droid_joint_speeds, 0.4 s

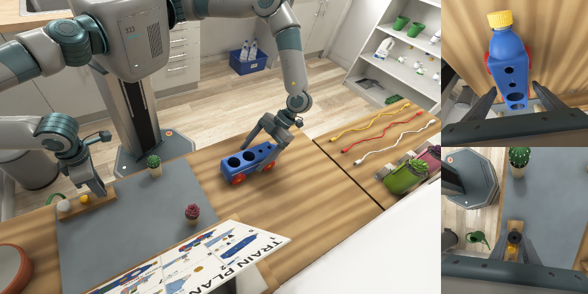R joints 67 90 -73 135 -94 86 -21, 367 -451 859, 0 1 -100, 92 -40 0, 32. L joints 108 5 -148 68 1 52 -105, 672 -22 848, -22 -51 -83, 92 -40 0, 99. Torso joints 633. Base. Camera 844 -518 1506, -34 54 -77, 79 60 7

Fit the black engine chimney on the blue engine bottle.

[0.32, -0.30, 0.36, -0.05, 0.43, 0.54, 0.27, 0.82, 0.18, 0.24, 0.02, -0.05, -0.11, 0.33, 0.00, 0.22, 0.000, 0.000, 0.000, 0.000]
